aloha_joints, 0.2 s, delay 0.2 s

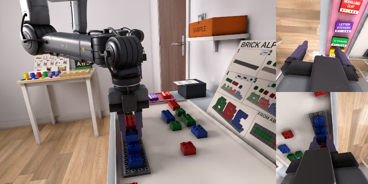R joints -12 -8 29 101 24 -87 30, 290 -414 833, 0 0 -100, -99 -13 0, 30. L joints -15 6 -21 110 3 -94 19, 319 140 881, 0 0 -100, 0 -100 0, 94. Torso joints 587. Base. Camera 323 -821 1062, -2 96 -28, 100 0 -7
[-0.259, 0.106, -0.366, 1.921, 0.052, -1.641, 0.329, 1.00, -0.204, -0.140, 0.499, 1.761, 0.413, -1.513, 0.517, 0.32, 0.587, 0.000, 0.000, 0.000]

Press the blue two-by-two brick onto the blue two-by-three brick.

[-0.259, 0.106, -0.366, 1.921, 0.052, -1.642, 0.328, 1.00, -0.198, -0.142, 0.501, 1.750, 0.412, -1.504, 0.516, 0.17, 0.587, 0.000, 0.000, 0.000]
